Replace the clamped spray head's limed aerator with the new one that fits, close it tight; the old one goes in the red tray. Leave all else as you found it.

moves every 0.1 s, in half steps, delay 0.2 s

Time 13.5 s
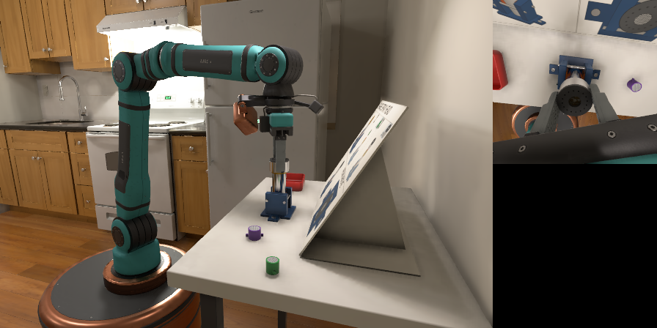C513 R518544426500600500521500402045

R498494504500350500500
R498494504500348500500
R498494504500350500500
R498494504500350500500
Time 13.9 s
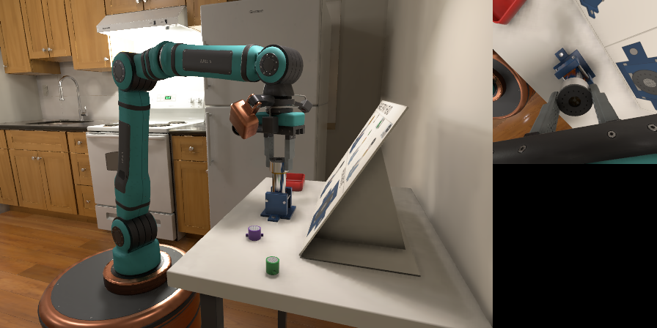C513 R518544426500600500586500449045

R498494504500350500500
R498494504500350500500
R498494504500348500500
R498492504500348500500
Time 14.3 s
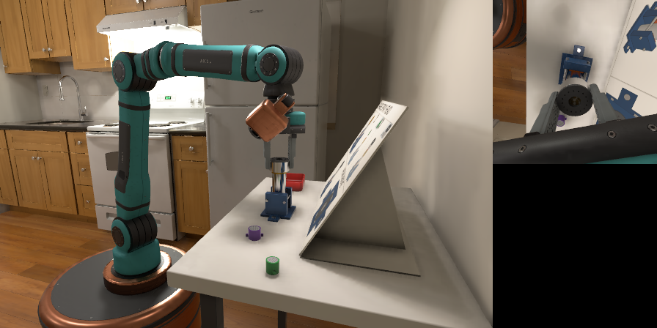C513 R518544426500600500598500518045

R496492503500348500500
R496492503500350500500
R496492503500350500500
R496492503500350500500
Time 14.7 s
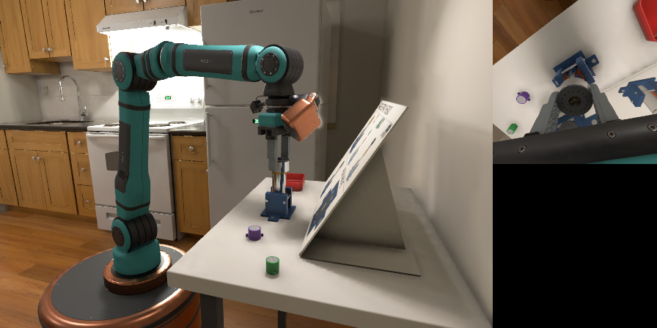C513 R518544426500600500553500585045

R496492503500350500500
R496492503500350500500
R496492503500350500500
R496492503500348500500
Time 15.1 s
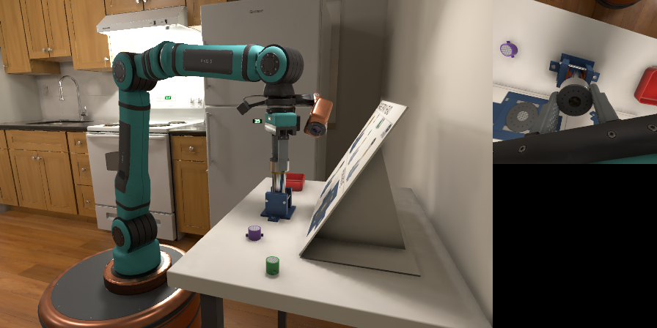C513 R518544426500600500465500594045

R496492503500348500500
R496490503500350500500
R497490501500350500500
R497490501500350500500
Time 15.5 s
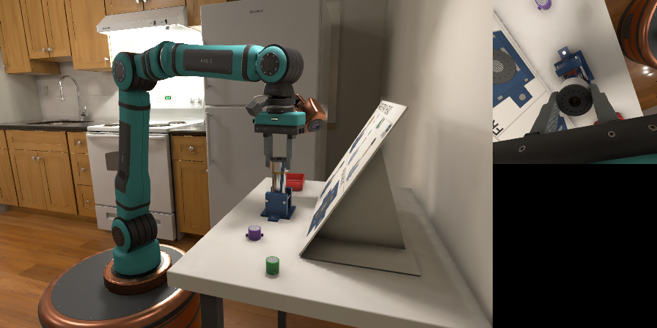C513 R518543427500600500407500538045

R497490501500350500500
R497490501500356500500
R499490502500394500500
hold
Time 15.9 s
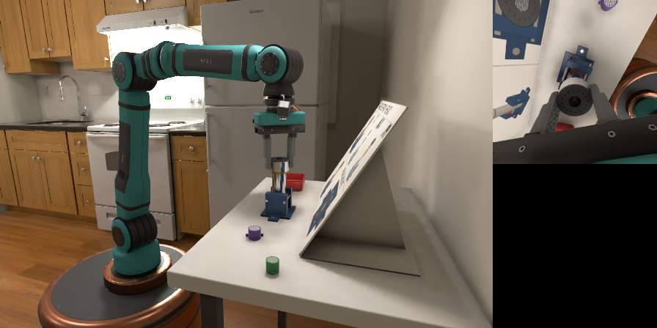C513 R518543427500600500405500468045

hold
hold
hold
hold
